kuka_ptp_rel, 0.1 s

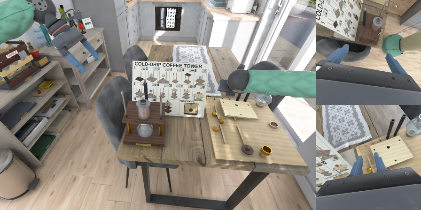R joints 100 69 -114 121 38 -68 89, 767 -424 176, 66 -25 -71, -35 -94 0, 34. L joints 90 55 -76 105 118 -82 -49, 737 203 379, -10 -52 -85, -98 19 0, 110. Torso joints 644. Base. Camera 146 -9 651, 75 -7 -66, -9 -100 0

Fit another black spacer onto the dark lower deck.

R: PTP_REL {A1 -0.75, A2 0.91, A3 0.40, A4 -2.04, A5 0.21, A6 2.06, A7 -1.74}
